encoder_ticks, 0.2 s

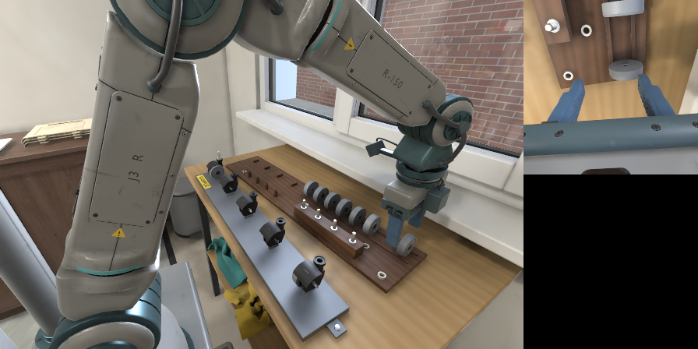R joints 6 17 -2 102 3 54 -107, 555 -58 90, 13 2 -99, 98 13 13, 64. Torso joints 286. Camera 161 -264 407, 37 80 -47, 90 -43 -3
2113,2241,2022,3211,2085,2660,827,64,286

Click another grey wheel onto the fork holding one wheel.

2119,2275,2025,3166,2089,2666,818,64,286
